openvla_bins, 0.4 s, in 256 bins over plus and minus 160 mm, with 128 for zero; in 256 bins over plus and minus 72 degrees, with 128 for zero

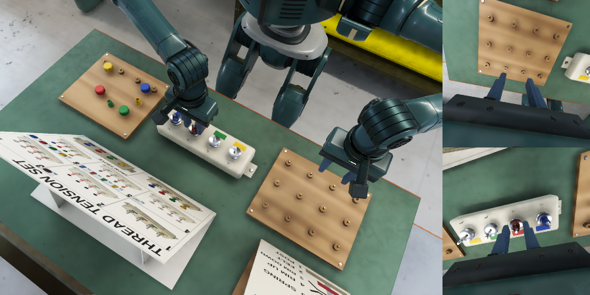R -68 -55 722, -3 44 90, -85 -48 21, 28. L 245 54 622, -3 43 90, -85 -48 20, 42. Base. Camera 706, 3 -44 -90

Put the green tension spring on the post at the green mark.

87 103 114 128 128 128 65 128 128 128 128 128 128 98 128 128 128
